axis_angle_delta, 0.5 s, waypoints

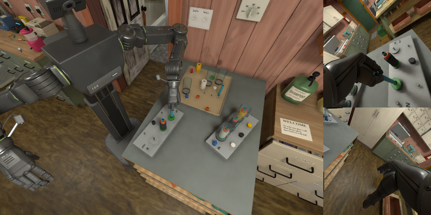R 324 -383 1174, 0 0 -100, 100 0 0, 81, tips 13 -10 103, 18 89 104, 3 90 105, -11 90 102, -24 88 86. L 414 158 1017, 3 -1 -100, -64 76 -3, 4, tips 13 -29 104, 20 -43 105, 5 -48 105, -9 -36 47, -18 -35 43. Base. Camera 697 -198 1651, -41 41 -81, 75 67 -4

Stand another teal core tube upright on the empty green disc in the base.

right position: 0.0 0.0 0.0; thumb: 0.0 0.0 0.0
left position: 0.1 0.0 -0.8; gripper: 0.0; thumb: 0.0 -1.2 -0.4; index: -0.1 0.3 -0.1; middle: 0.0 0.9 -0.4; ring: 0.0 0.0 0.0; little: 0.0 0.0 0.0
base: 0.0 0.0 0.0
